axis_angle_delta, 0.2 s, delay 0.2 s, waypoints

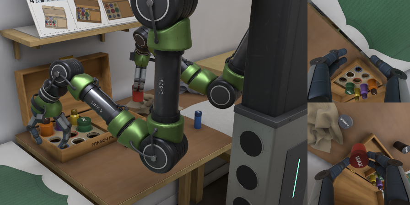R 572 -79 981, 8 11 -99, -81 59 0, 36, tips 0 -27 145, 12 27 146, -12 26 146. L 420 372 952, 3 -4 -100, 70 71 -1, 56, tips 0 37 145, 12 -36 147, -12 -36 147. Base. Camera -590 818 1527, 70 -59 -39, -64 -77 1

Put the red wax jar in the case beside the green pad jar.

right position: -2.5 9.9 -0.4; rotation: 0.62 0.05 -0.78 0.8; gripper: 2.2; thumb: 0.0 1.4 -0.3; index: 0.0 -1.3 -0.4; middle: 0.0 -1.1 -0.3
left position: 0.1 1.7 0.1; rotation: 0.93 -0.29 0.23 0.1; gripper: 5.6; thumb: 0.0 0.0 0.0; index: 0.0 0.0 0.0; middle: 0.0 0.0 0.0
base: 0.0 0.0 0.0
